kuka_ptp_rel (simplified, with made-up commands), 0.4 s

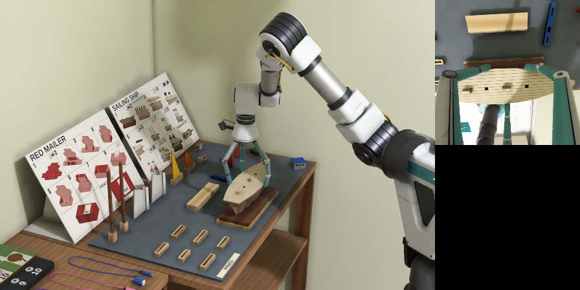R joints 149 22 98 125 54 39 -127, 167 -645 109, -1 -3 -100, -100 1 1, 106, tips 0 -50 199, 44 26 200, -67 38 198. Torso joints 307. Base. Camera 1321 961 1118, -50 -76 -41, -84 54 1

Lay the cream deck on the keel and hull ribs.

PTP_REL {A1 0.00, A2 -0.60, A3 -0.49, A4 0.00, A5 -0.44, A6 0.69, A7 0.31}
GRIP(93.5)
SET_thumb({thumb_x 2.0, thumb_y -14.2, thumb_z 1.0})
SET_index({index_x 36.6, index_y -0.1, index_z 6.0})
SET_middle({middle_x -62.8, middle_y 28.1, middle_z 6.1})
